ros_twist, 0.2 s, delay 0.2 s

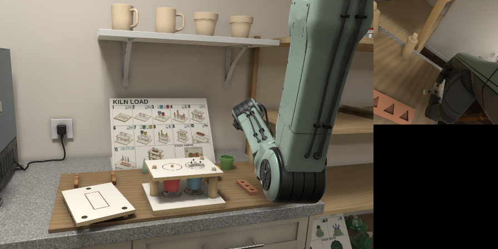R 92 -466 57, -1 0 -100, -90 -44 1, 17, tips 22 30 129, 23 81 131, 8 53 81, -14 50 72. Base. Camera 176 490 426, 21 -96 -20, -97 -22 4

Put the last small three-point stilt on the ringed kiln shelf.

twist: {linear: {x: 0.199, y: 0.067, z: 0.101}, angular: {x: 0.02, y: -0.03, z: 1.09}}
gripper: {position: 0.003}
thumb: {thumb_x: 0.002, thumb_y: 0.009, thumb_z: -0.006}
index: {index_x: 0.003, index_y: -0.009, index_z: -0.007}
middle: {middle_x: 0.000, middle_y: 0.001, middle_z: -0.011}
ring: {ring_x: 0.000, ring_y: 0.005, ring_z: -0.006}
cmd_vel: {linear: {x: 0.000, y: 0.000}, angular: {z: 0.00}}
